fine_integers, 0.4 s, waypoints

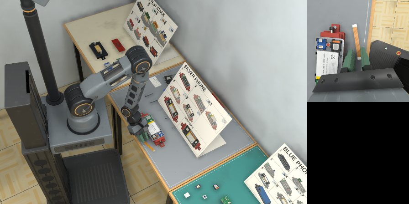R 348 -50 29, 28 -50 -82, -86 -50 1, 18. Base. Camera 83 -931 1560, 20 57 -80, 97 -25 6
34837,-5038,2878,23762,-13580,7309,1767,0,0,0

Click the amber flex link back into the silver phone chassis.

34789,-5072,2096,23733,-13615,7326,1767,-4,0,-1
